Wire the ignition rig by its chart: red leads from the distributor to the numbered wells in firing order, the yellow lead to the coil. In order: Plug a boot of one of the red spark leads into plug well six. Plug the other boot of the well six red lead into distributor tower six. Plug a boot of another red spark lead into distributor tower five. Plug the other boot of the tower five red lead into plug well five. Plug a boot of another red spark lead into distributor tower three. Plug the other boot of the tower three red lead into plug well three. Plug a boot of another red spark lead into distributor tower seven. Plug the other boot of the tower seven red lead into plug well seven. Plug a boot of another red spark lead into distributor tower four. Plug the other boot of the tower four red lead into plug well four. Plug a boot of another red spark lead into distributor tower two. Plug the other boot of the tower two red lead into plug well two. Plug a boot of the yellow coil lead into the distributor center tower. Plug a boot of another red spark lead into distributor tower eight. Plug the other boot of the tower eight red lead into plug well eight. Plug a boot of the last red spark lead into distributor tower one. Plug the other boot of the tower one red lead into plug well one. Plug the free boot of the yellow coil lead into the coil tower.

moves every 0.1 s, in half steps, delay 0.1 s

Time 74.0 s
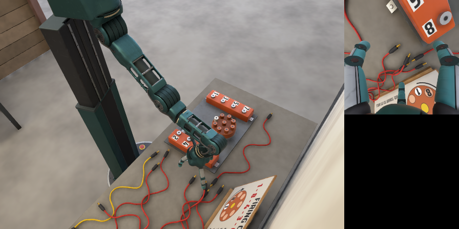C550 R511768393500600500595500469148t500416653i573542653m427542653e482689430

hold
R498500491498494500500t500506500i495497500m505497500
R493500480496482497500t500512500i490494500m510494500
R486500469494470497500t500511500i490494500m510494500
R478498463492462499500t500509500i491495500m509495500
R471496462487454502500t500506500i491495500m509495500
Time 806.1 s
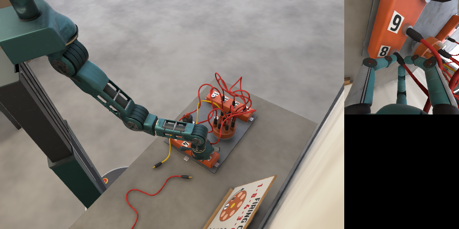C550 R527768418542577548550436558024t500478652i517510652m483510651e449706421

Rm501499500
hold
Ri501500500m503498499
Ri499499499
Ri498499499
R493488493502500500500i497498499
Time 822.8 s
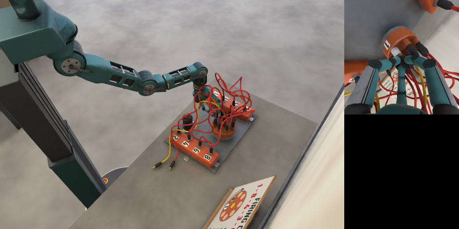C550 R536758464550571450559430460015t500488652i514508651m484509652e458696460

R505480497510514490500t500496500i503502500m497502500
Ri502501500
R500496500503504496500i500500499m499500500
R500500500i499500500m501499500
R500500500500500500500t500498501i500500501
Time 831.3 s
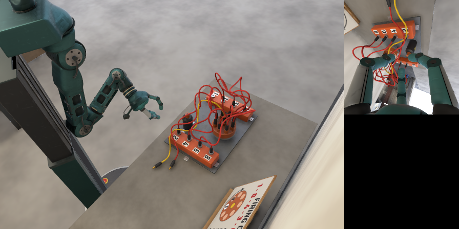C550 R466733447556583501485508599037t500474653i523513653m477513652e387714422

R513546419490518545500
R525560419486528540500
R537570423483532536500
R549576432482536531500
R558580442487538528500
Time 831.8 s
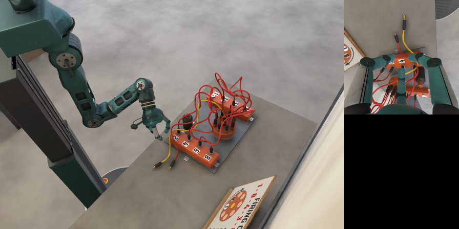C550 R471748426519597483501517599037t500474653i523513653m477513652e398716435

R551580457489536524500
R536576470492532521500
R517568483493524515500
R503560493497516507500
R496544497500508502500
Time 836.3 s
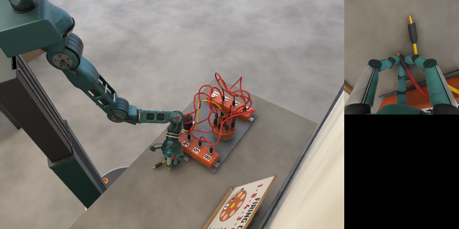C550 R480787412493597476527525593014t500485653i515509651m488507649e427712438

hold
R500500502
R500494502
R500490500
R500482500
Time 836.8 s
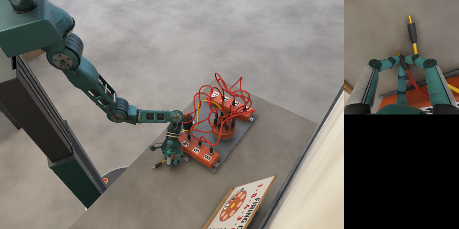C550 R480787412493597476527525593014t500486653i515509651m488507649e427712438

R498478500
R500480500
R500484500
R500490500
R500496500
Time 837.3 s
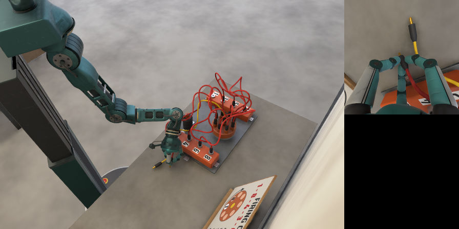C550 R480782412493597476527525593011t500488652i515509651m489506648e425713438

hold
hold
hold
hold
R498490500501504494500
R498478500502510488500
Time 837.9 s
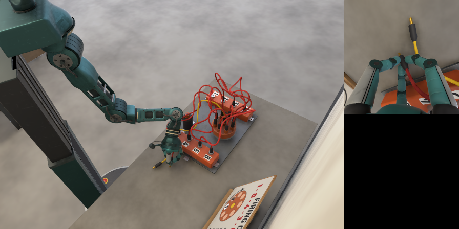C550 R480782412494597476527525593012t500488652i515509651m489506648e425713438

R494468501503514482500
R492462500504518476500
R492454500506520471500
R494448501508524467500
R496442501511526461500
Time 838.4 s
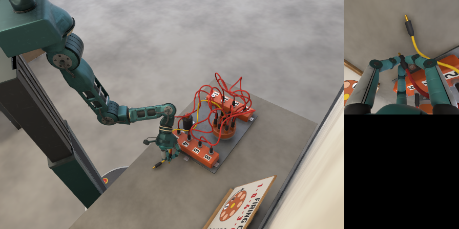C550 R479772413511597480545513588012t500488652i515509651m489506648e416715437

R498440502512526457500
R500442502514526458500
R500444502516528458500
R502444502518528457500
R503446505518528459500
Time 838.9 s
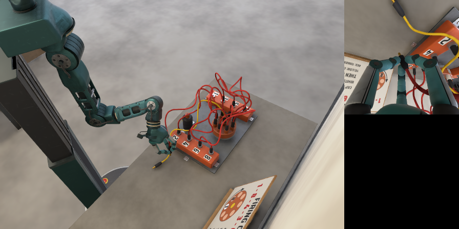C550 R479756413543589485565481574012t500488652i515509651m489506648e403716436

R505446505520528459500
R507448507522528461500
R509448508523530462500
R510448510527530464500
R512450512527528466500
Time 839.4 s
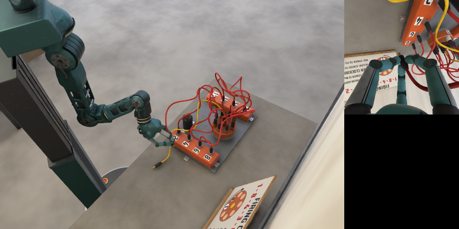C550 R482741415569571486568444548012t500488652i515509651m489506648e394716437

R514456515526526468500
R514462515526522472500
R512468512523518476500
R510476510520514481500
R509484508515510486500
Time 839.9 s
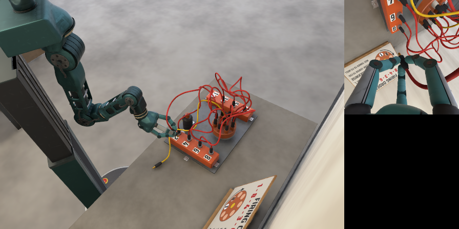C550 R485731419582556484558421519012t500488652i515509651m490506648e391715438

R506490503510506492500
hold
hold
hold
B500500503
B500500513
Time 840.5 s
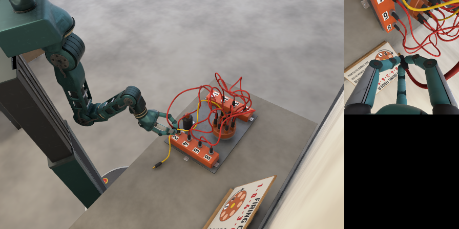C550 R486729419584553484554417512012t500488652i515509651m490506648e390715438

B500500528
R500500502 B500500543
R499500504 B500500555
B500500564
B500500572
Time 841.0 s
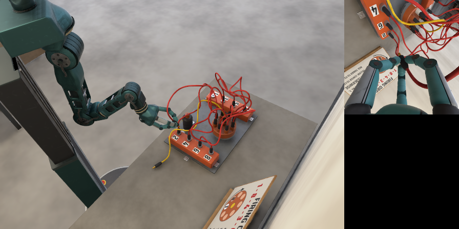C550 R487729431585553494553417518012t500488652i515509651m490506648e389715438

B500500576
B500500576
R500498502500498500500 B500500574
B500500568
R502500500 B500500560
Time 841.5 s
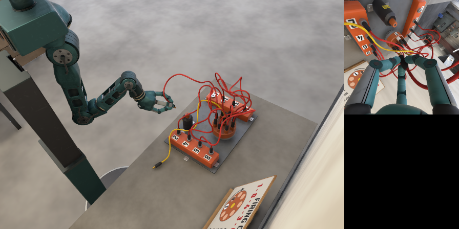C550 R482729459583553517546417532012t500488652i515509651m490506648e386715440

B500500549
R500500498 B500500537
B500500523
R500500498 B502500508
B509500497
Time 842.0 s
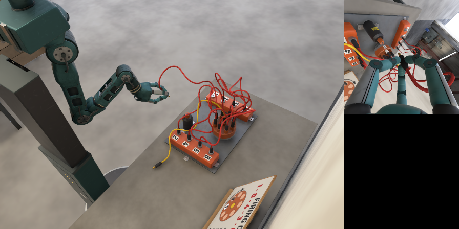C550 R476729475579553531540417539012t500488652i515509651m489506648e384715440

B522500490
B537499485
R507504507498502500500 B549499480
R508504510 B558499478
B562499477
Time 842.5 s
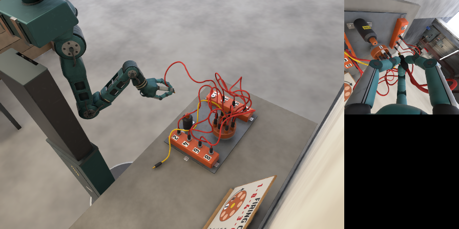C550 R485728482581552528541417538012t500488652i515509651m489506648e393715451

R502500500 B562499476
B559499477
B552499480
B542499483
B529499489
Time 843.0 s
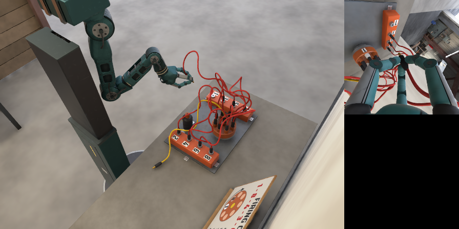C550 R509729499583553520544417535012t500488652i515509651m489506648e413715475

B515500495
hold
hold
hold
hold
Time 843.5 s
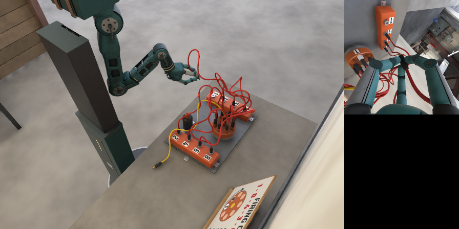C550 R515729502583553518545417533012t500488652i515509651m489506648e419715481

hold
hold
hold
hold
hold
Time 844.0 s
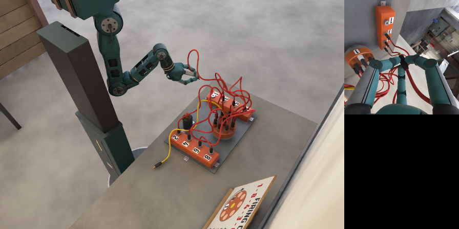C550 R515729503583553518545417534012t500488652i515509651m489506648e419715481

hold
hold
hold
hold
R503502507504506503500
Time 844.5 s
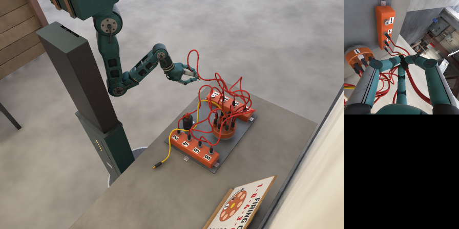C550 R515729502583553518545417533012t500488652i515509651m489506648e419715481

R505506515509512504500
R512512523515516507500
R517516528517520509500
R520520532518528512500
R522524535522532512500
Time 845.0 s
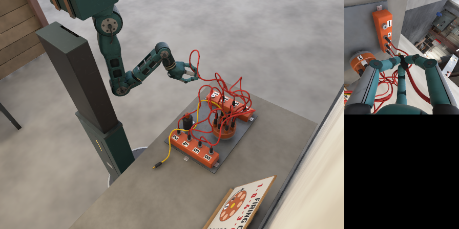C550 R517731506582555514552417520011t500488652i515509651m489506648e424716482

R524528533524538513500
R527530529522542514500
R527528528519544516500
R528528524519546518500
R529528522517546519500
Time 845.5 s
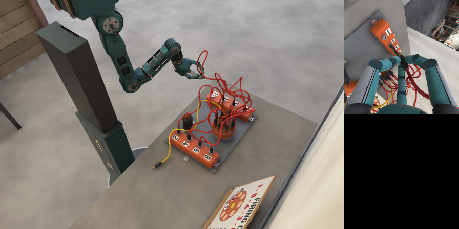C550 R523739514577564496562423484011t500488652i515509651m490506648e436716487

R527528517514546521500
R528528513510546520500
R528528511506546523500
R531530508503544527500
R530532504501542529500
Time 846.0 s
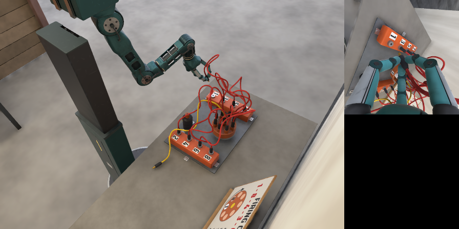C550 R530747518557578474561439450011t500488652i515509651m490506648e452712496

R529536497497538528500
R528536493495534528500
R523534488496530524500
R519532487497526518500
R515528486498520512500
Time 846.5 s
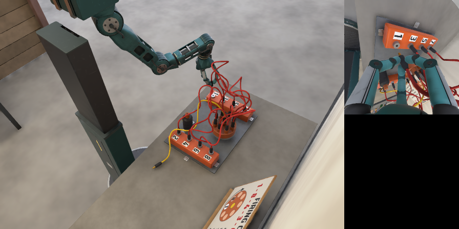C550 R537756517525587457554451431011t500488652i515509651m490506648e471703503

R512522490499516508500
R507514493499510504500
R503508496500506502500
R500502498
hold
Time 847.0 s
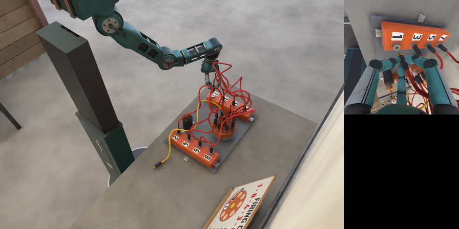C550 R539762514513587453547453426011t500488652i515509651m490506648e479698504

R500500500
hold
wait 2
R500514498505506497500
R499526496509510496500
R499526496507508497500
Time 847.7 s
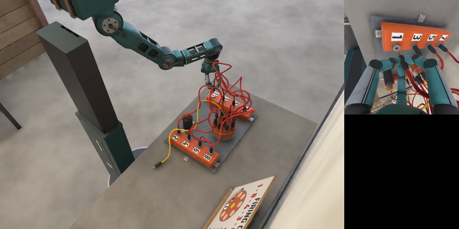C550 R539763514513588454546454424011t500488652i515509651m490506648e479698503

R500514500
R502508500
R500508500
R500510500
R500510500
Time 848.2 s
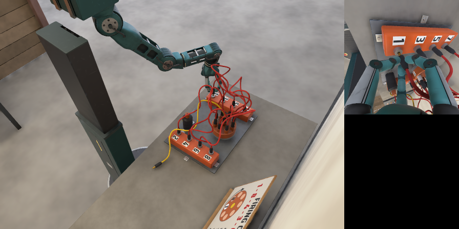C550 R539767514512589456543455421011t500488652i515509651m490506648e478699502

R500510500
R500510500
R500510500
R500510500
R500510500
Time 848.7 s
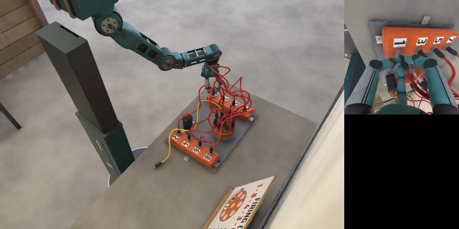C550 R539769514512589456542455421011t500488652i515509651m490506648e479698503

hold
hold
Rt500499500
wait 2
Rt500502499
Rt500504499
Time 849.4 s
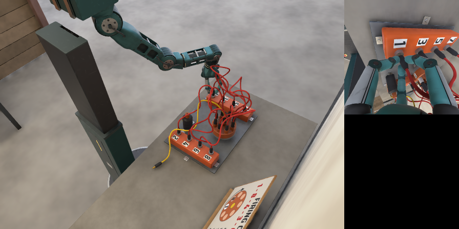C550 R539770514512589456542455421012t500487653i515509651m490506648e479698503

Rt500505499
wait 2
Rt500501499
Rt500502498
Rt500503497
Rt500504497
Rt500505497
R498504502493502497500t500506498
R498506502485504493500
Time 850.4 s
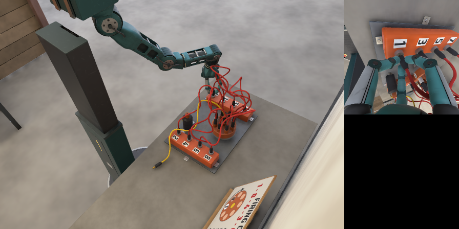C550 R539770514512589455542455421012t500487652i515509651m490506648e479698503

R499506504481504492500
R500506502481504492500t500501500
R500506502479504492500t500501501
R500506500481504492500t500502501
R500506500487502493500t500504500
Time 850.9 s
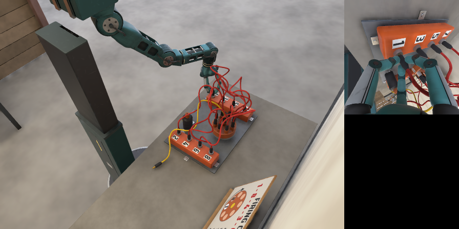C550 R539770514516579441535439429012t500487653i515509651m489506648e478697507

hold
R503504496498500500500t500505499
hold
hold
Rt500501499i485491491m512493492
